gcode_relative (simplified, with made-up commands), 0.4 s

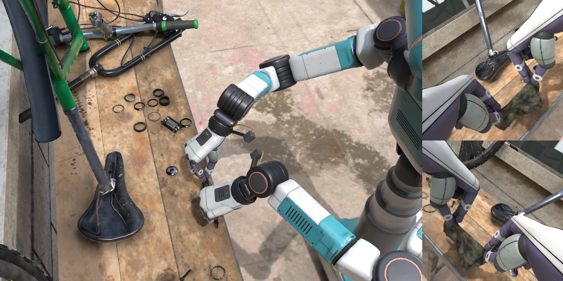R 615 -63 844, 0 16 -99, 98 22 4, 0, tips 16 41 123, 24 52 120, 6 51 124, -8 30 66, -17 31 59. L 615 44 845, 1 -16 -99, -98 20 -4, 0, tips 16 -39 123, 24 -52 120, 7 -51 124, -8 -30 68, -18 -31 61. Camera 774 650 1845, -16 -63 -76, -97 24 0

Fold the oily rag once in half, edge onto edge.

T1 G91 G1 X7.5 Y0.0 Z-17.5 A0.2 B1.4 C-0.5 S0.4
T1 M100 (thumb) -1.0 -4.8 1.9
T1 M100 (index) 0.3 2.0 -0.1
T1 M100 (middle) 0.6 2.1 1.1
T1 M100 (ring) -0.6 -0.2 1.1
T1 M100 (little) 0.2 -0.2 1.2
T2 G91 G1 X8.3 Y-0.5 Z-18.1 A-0.1 B1.8 C-0.5 S0.0
